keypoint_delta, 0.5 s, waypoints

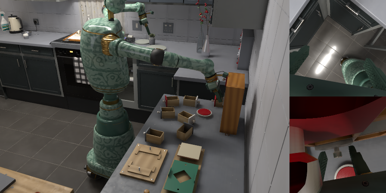R 431 683 1289, 44 88 -16, -34 0 -94, 44. L 24 480 2138, 34 94 1, 6 -1 -100, 110. Base. Camera 807, -1 46 89, 100 2 0

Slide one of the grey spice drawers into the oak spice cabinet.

R457499502502500499502499499 L500500501499499499499501499 B500501500
